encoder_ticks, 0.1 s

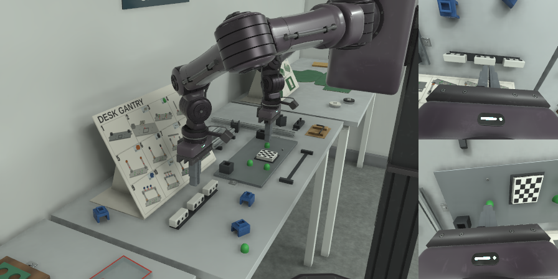R joints 70 45 -104 109 -67 -23 -28, 363 -163 826, 0 0 -100, -1 100 0, 0. L joints 85 68 -113 108 -64 -10 -52, 397 327 872, 1 -1 -100, -1 100 -1, 3. Torso joints 797. Base. Camera -75 1174 1399, 42 -82 -39, -89 -46 2
2842,2555,862,3294,1287,1785,1725,0,3019,2827,767,3279,1319,1936,1459,3,797,0,0,2048

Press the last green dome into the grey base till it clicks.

2855,2606,866,3313,1285,1798,1694,0,3019,2837,761,3290,1311,1929,1425,38,797,0,0,2048
